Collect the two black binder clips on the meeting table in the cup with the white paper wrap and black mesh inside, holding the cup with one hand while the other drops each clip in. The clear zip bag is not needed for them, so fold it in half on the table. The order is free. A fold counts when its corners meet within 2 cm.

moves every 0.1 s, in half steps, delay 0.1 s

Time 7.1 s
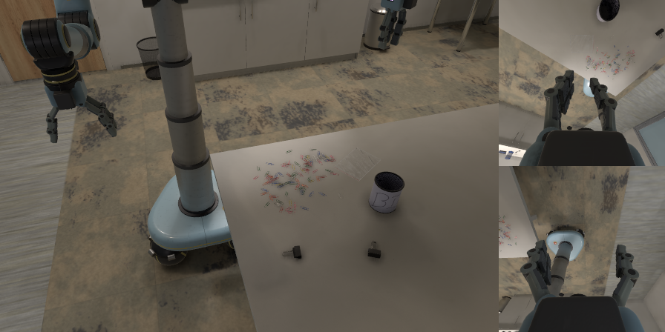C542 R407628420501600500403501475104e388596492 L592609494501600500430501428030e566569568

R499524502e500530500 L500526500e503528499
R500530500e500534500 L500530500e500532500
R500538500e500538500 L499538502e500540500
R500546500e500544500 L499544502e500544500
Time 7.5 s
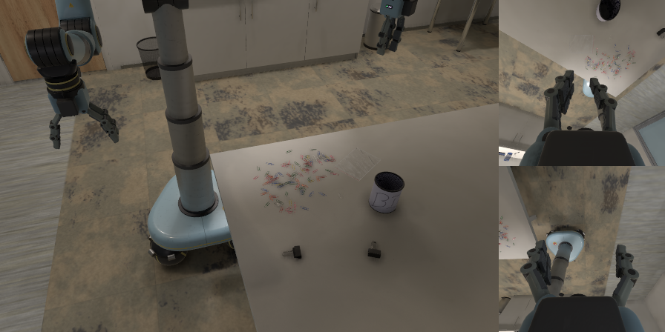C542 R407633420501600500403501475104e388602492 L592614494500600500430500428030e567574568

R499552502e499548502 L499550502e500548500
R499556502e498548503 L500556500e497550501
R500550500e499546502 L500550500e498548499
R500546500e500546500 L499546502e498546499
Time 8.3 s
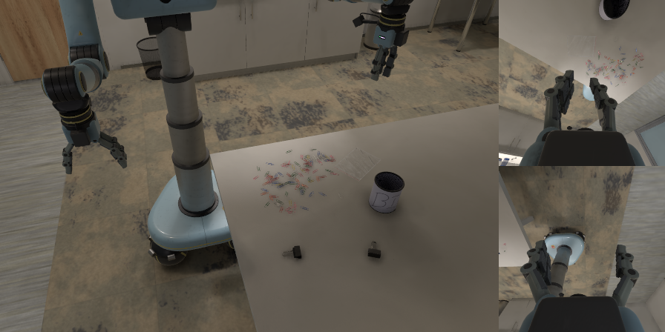C542 R407651420501600500403501475104e388620492 L592632494500600500430500428030e566593568

R500546500e500546500 L500546500e500546500
R500544500e500546500 L499544502e500544500
R500540500e501544498 L499542502e502544501
R500544500e500546500 L499542502e500544500
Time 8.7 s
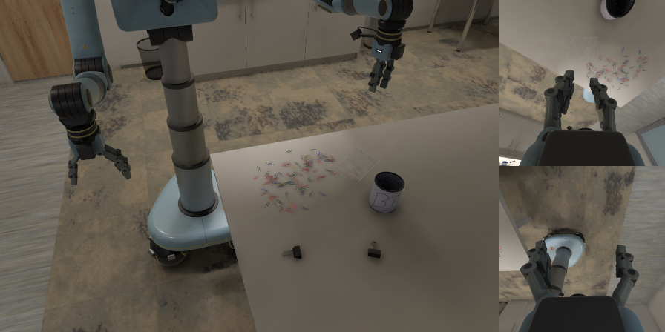C542 R407662420501600500403501475104e388629492 L592643494500600500430500428030e566602568

R500544500e500546500 L500542500e501544498
R499548502e500546500 L500546500e500546500
R500546500e500546500 L500544500e500544500
R499546502e500546500 L499544502e502544501
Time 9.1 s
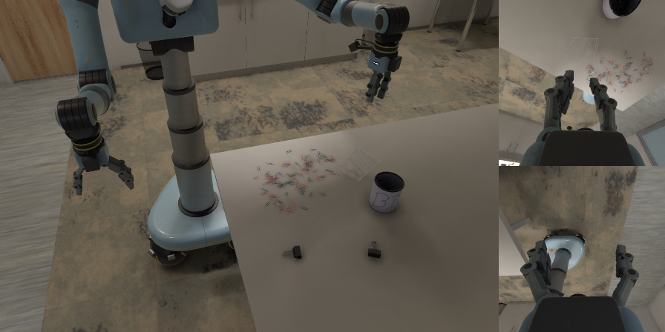C542 R408671420501600500403501475104e388639492 L592652494500600500430500428030e567611568

R499546502e500546500 L499544502e502544501
R499548502e500546500 L499544502e502544501
R499548502502500501500e500546500 L500542500e503542499
R499550502e500546500 L500544500500500500500e503544499
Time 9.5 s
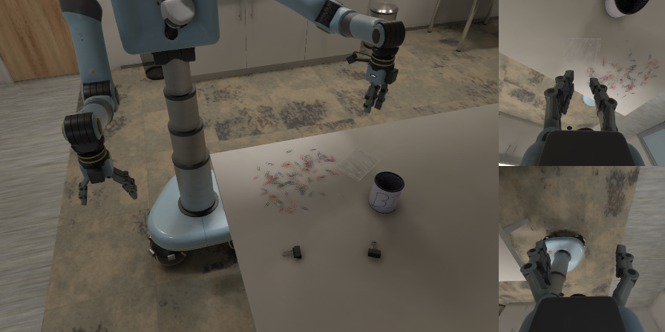C542 R407681420501600501403501475104e388648492 L592661494500600500430500428030e567619568

R499550502e500548500 L500544500e503544499
R499554502502500501500e500548500 L499546502e502544501
R498554503e500548500 L499546502e502542501
R500552504503500499500e500548500 L499544502e503540502
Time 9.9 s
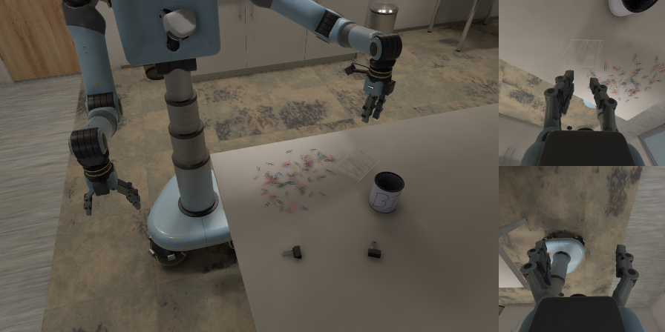C542 R407692420500600502403501475104e388658492 L592670494500600500430500428030e568628568

R500550504e500548500 L500542500e504540500
R498550503502500501500e500548500 L500542500e504540500
R498556503502500501500e500548500 L500544500e503540502
R500556504e500548500 L499544502e503540502
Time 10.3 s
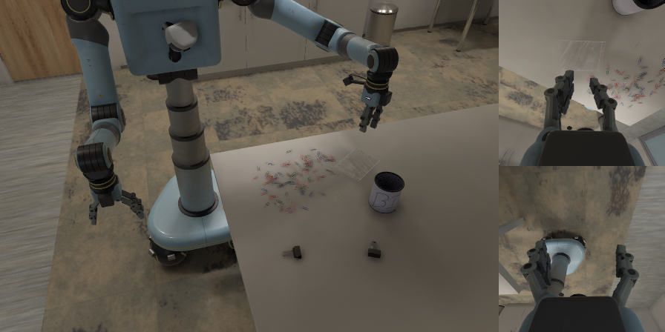C542 R407702421500600503403501475104e388668492 L592680494500600500430500428030e568636569

R500554504503500499500e500548500 L499542502e503538502
R498552503e500548500 L500542500e503538502
R498554503503500502500e500548500 L500542500e503538502
R498556503e500548500 L500542500e505536503
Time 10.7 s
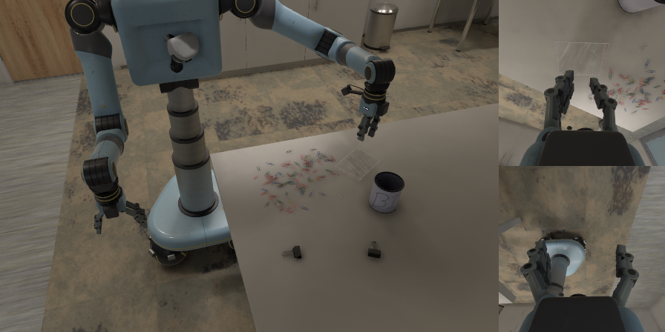C542 R407713422500600505403501475104e387678493 L592689494500600500430500428030e569644569

R500554504502500501500e500548500 L499540502e505534503
R499552506503500499500e499548502 L499540502e505534503
R499548506e500548500 L500536500e508530502
R498540503502500501500e499546497 L500530500e510526503
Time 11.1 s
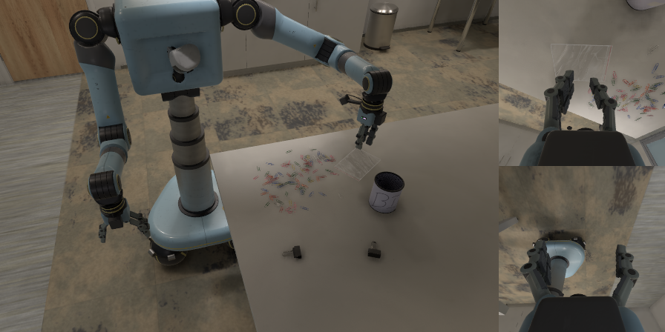C542 R407725423499600507403501475104e387687493 L592697494500600500430500428030e570651570

R498530503502500501500e502536497 L500522500e508518502
R499520502502500501500e501522498 L500514500e505512503
R499512502
hold
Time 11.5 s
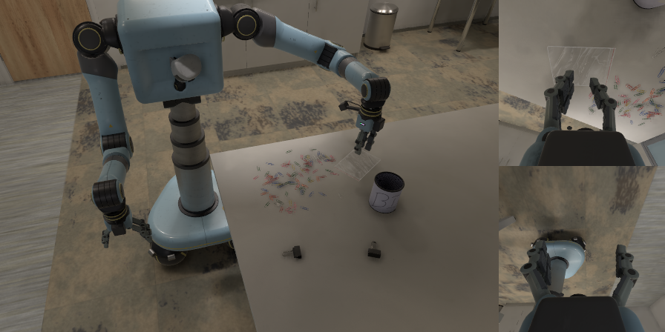C542 R407731423499600508403501475104e388695493 L592702494500600500430500428030e572655571

hold
R500500500
hold
R500500500
L499506502
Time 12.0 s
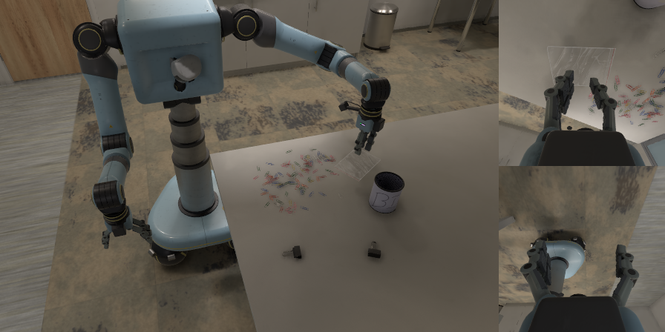C542 R407732423499600508403501475104e388695493 L592702494500600500430500428030e572655570

L501530505
L503554511500498500500
L503558511
L503544506
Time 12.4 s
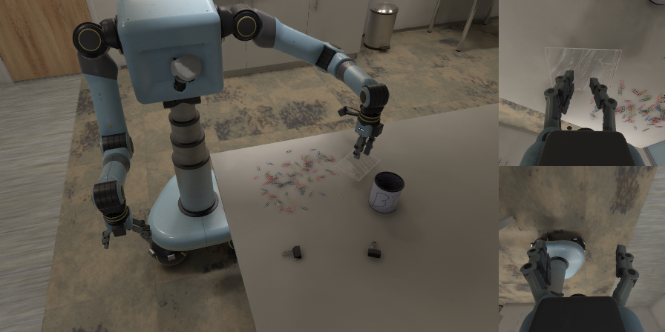C542 R407732423499600508403501475104e388695493 L592709495500600500431500428030e571657571

L501530503
L500522500499500497500
hold
L499504502
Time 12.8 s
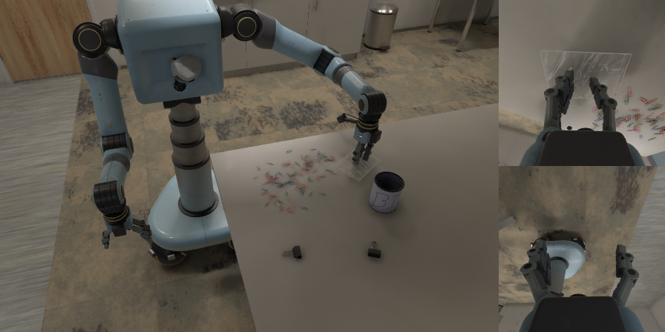C542 R407732423499600508403501475104e388695493 L592716496500600500431500428030e569661572

hold
hold
hold
L498502499
L499506497501500503500
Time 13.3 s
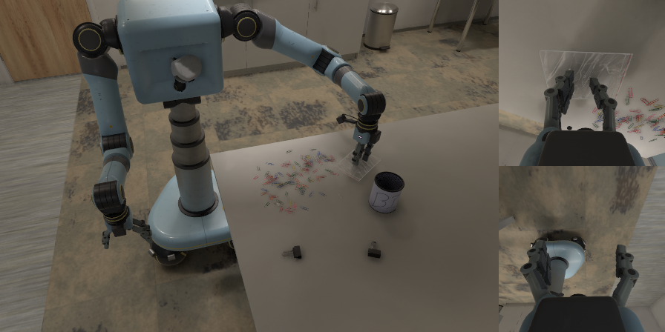C542 R407732423499600508403501475104e388695493 L593716496501600500431500428030e569661572

L499510497
L500510500
L500510500
L500498500
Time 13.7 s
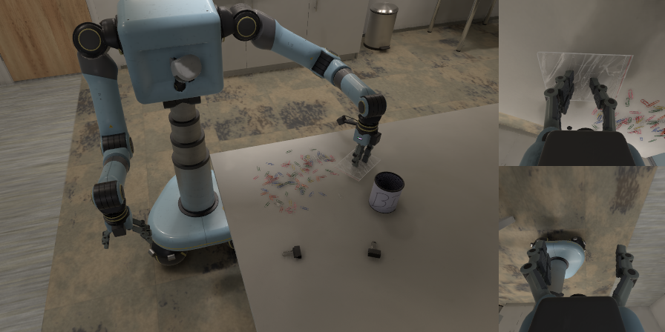C542 R406732423499600508403501475104e388695493 L592717496500600500431500428030e568662571

hold
hold
hold
hold
L500500500
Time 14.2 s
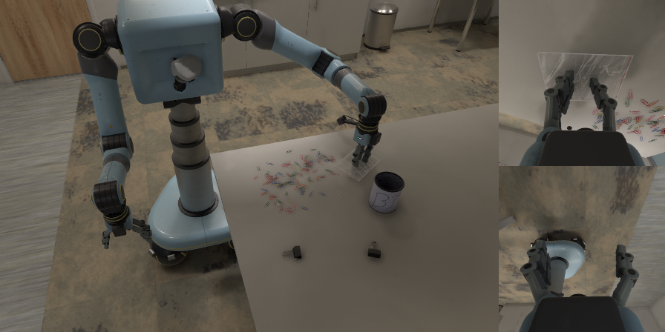C542 R407732423499600508403501475104e388695493 L593717495499600500431500428030e568662571

hold
L499502502
L499502502500500500492
hold
L500504500
hold
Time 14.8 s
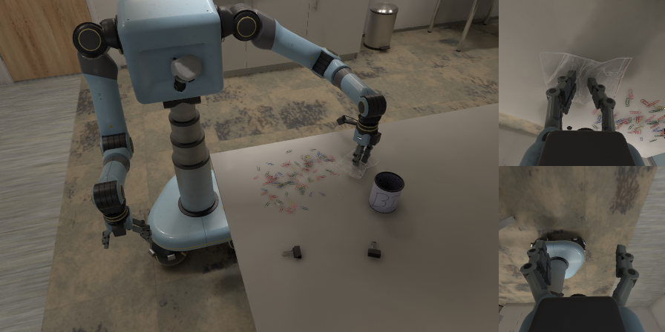C542 R406732423499600508403501475104e388695493 L592717496500600500431500428022e568662571

hold
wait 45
L499504502500500500493
hold
hold
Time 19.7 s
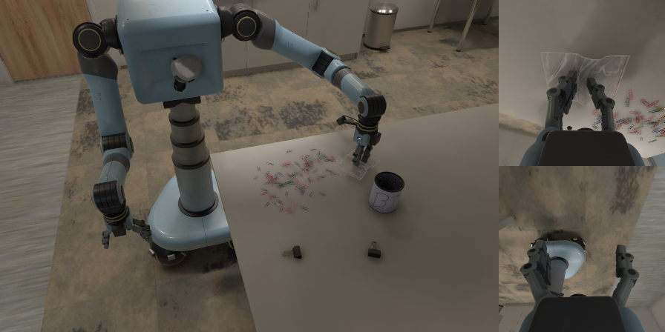C542 R406732423499600508403501475104e388695493 L592717495500600500431500428015e568662571

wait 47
L500504500500498500494
hold
L499504502500500500494
L501504503
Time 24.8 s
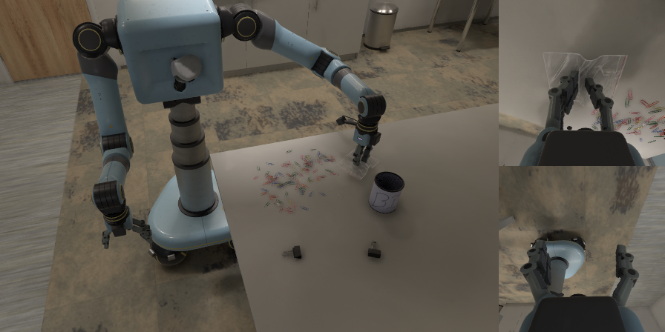C542 R406732423499600508403501475104e388695493 L592717495500600500431500427008e568662571

L501504503500500500495
hold
L499506502
hold
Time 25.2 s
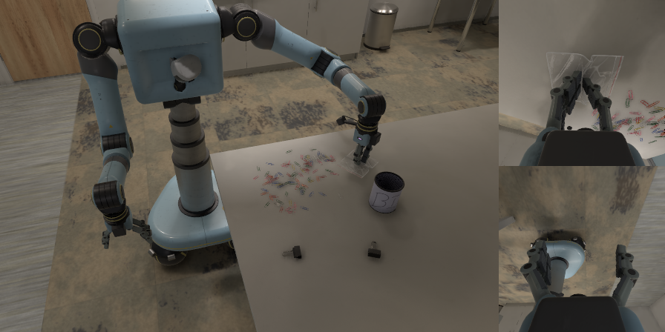C542 R406732423499600508403501475104e388695493 L593717495500600499431500427003e568662572

L499506502502500501500
hold
hold
L499490502
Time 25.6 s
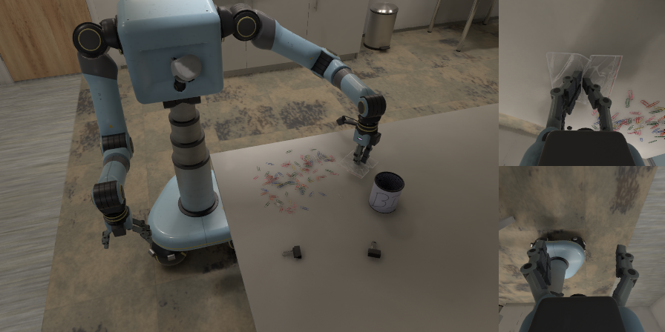C542 R406732423499600508403501475104e388695493 L593717495500600500431500427003e568663571

L499470502
L500442500
L500426500499502497500
L503440499501512489500
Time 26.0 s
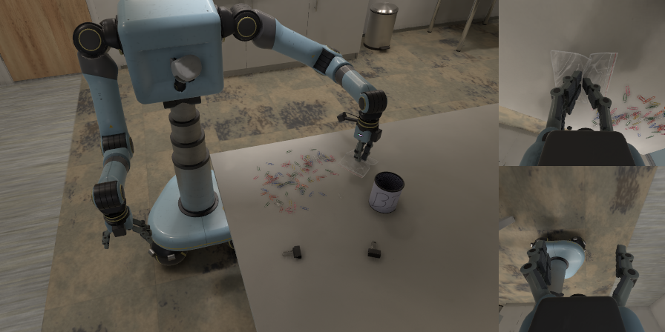C542 R407732423499600508403501475104e388695493 L592712496500600500431500427003e570659572

L505466499505522482500
L508486498507526476500
L507492499508528474500
L506496501506528473500
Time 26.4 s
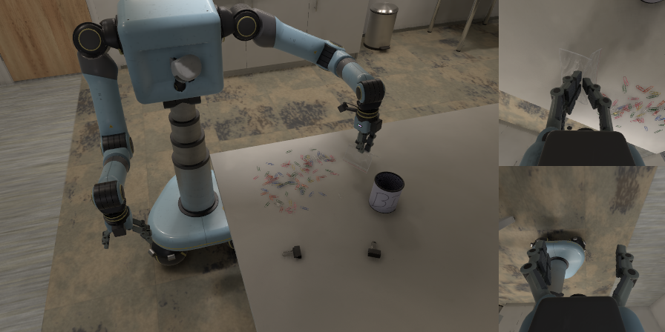C542 R407732423499600508403501475104e388695493 L594703495511599502423510436003e572656572

L505496499505528475500
L506498497505528475500
L506498497507528476500
L508500498508528474500
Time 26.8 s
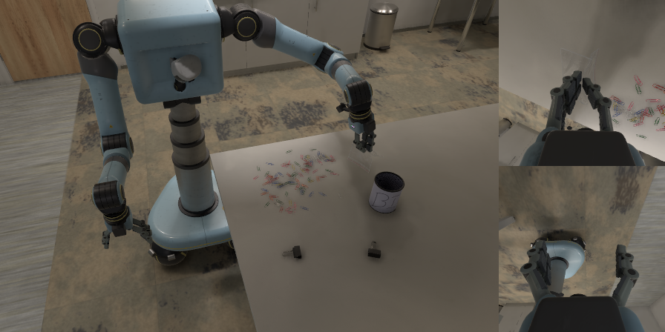C542 R407732423499600508403501475104e388695493 L595702495527596502416524451003e570658572

L508498498506526473500
L506498497506528473500
L505498499505528475500
L505498499507528476500
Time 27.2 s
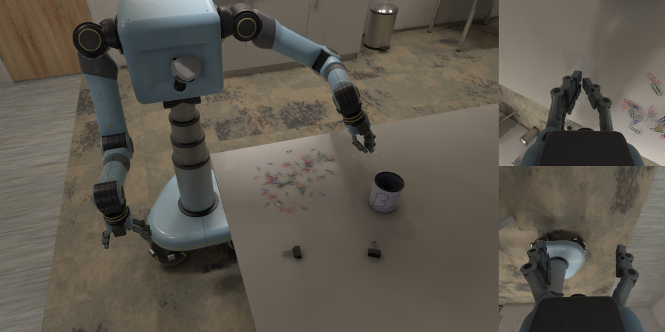C542 R407732423499600508403501475104e388695493 L596702494546589499415544471003e568662574

L506498497505528475500
L505500496506528473500
L505500496506528473500
L505500496507526476500
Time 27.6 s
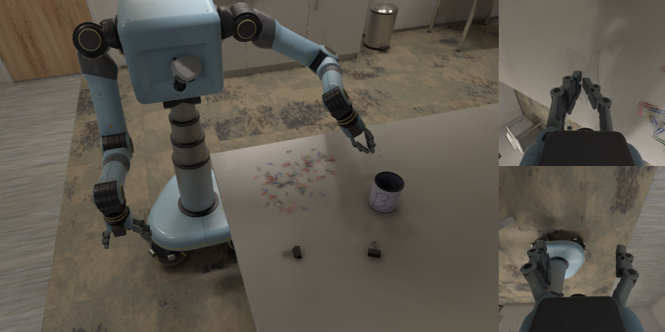C542 R407732423499600508403501475104e388695493 L598702494558581492419557487003e567663578

L506498497507526476500
L506498497505528475500
L505498496506528473500
L503498495506528473500
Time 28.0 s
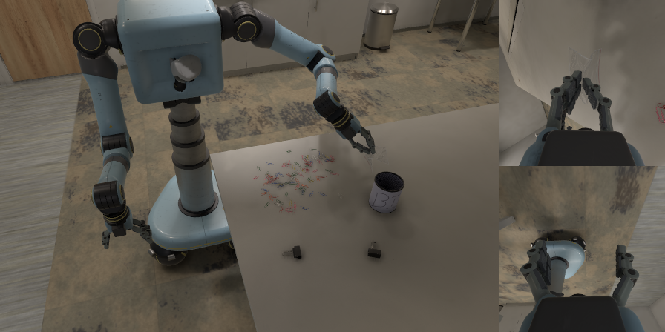C542 R407732423499600508403501475104e388695493 L599702493569570484430571505003e565664582

L502502497507526476500
L493514501503518486500
L483528506
L473534510
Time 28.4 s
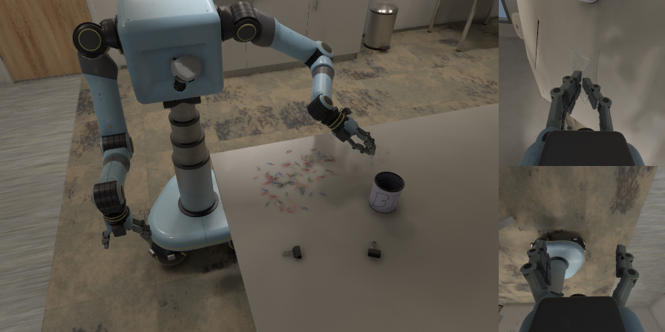C542 R407732423499600508403501475104e388695493 L599703492577558472446582520003e564664587

L471534511
L467530513
L464526514
L462522515
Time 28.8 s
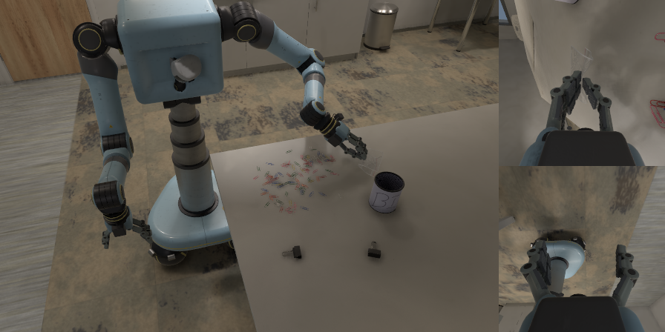C542 R407732423499600508403501475104e388695493 L593709494577558471446582520003e556673590

L462520515
L462516515
L462514515
L473508510
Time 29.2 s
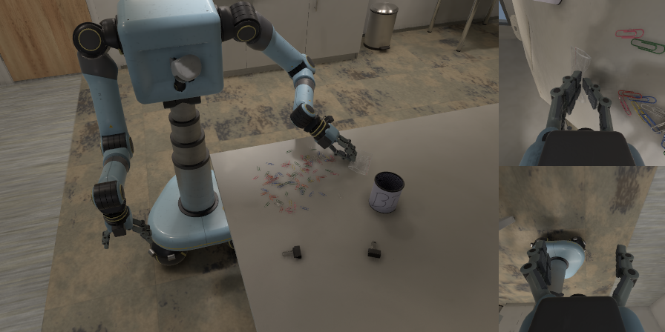C542 R407732423499600508403501475104e388695493 L587713497577558471446582520003e548679593

hold
hold
hold
hold
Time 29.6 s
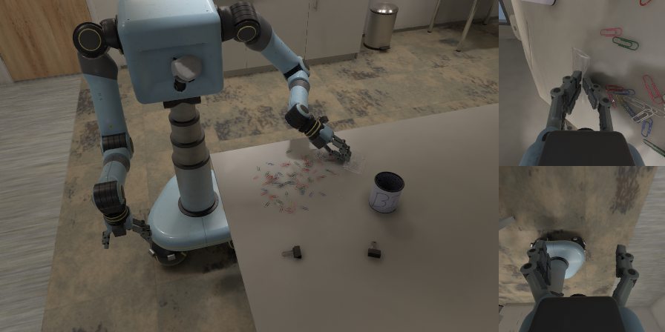C542 R407732423499600508403501475104e388695493 L582715498577558472446582520003e545682594

hold
L498488499498500499515
L497476501
L497480501
L496490502
L483496506
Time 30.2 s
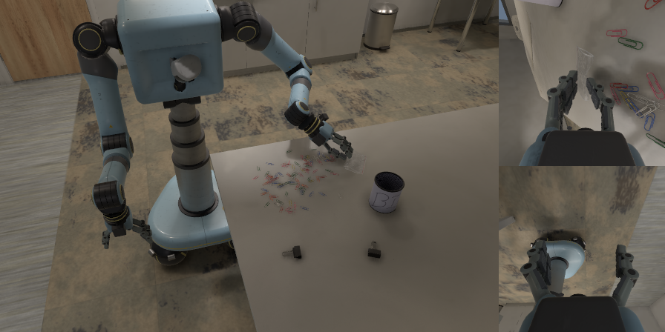C542 R407732423499600508403501475104e388695493 L582711498577557471446582520018e547680594

L468490512
L463480513
L468470512
L484462507495494504500
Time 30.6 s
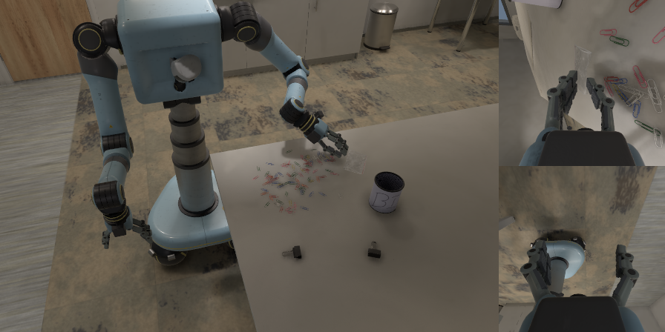C542 R406732423499600508403501475104e388695493 L577709500577557471446582520018e544682596

L499458502489484507540
L508468498484476512540
L509484496481472512540
L511494497480472514500
